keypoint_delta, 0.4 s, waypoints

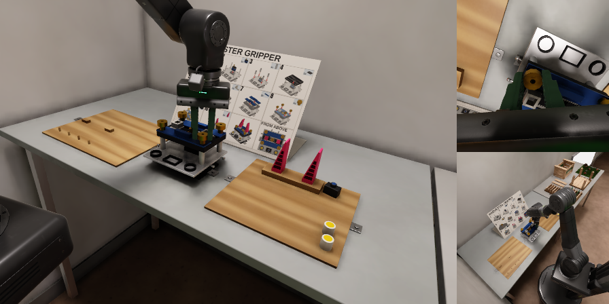R -39 288 616, 0 100 0, -100 0 3, 23. Base. Camera 399, 3 47 88, 100 -7 0

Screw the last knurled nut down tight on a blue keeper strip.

R500499501504499472497499525 B500500500
